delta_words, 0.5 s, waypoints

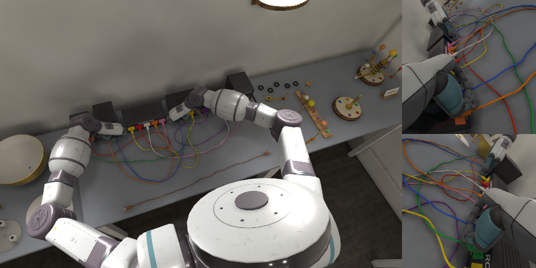R -46 1232 726, 1 99 12, -97 4 -25, 0, tips 26 47 133, 28 68 136, 9 54 86. L -375 1233 609, -9 99 7, -91 -6 -41, 0, tips 26 -47 133, 28 -68 135, 9 -54 87. Base. Camera 1269, 6 88 47, 100 -7 0

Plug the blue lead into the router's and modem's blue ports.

R left 5 down 1 away 18 tipaway 2 ccw 2 tipright 3t498504498i499497498 L left 5 away 16 cw 1 tipleft 4t499494497i500506497m500500499 B500500500
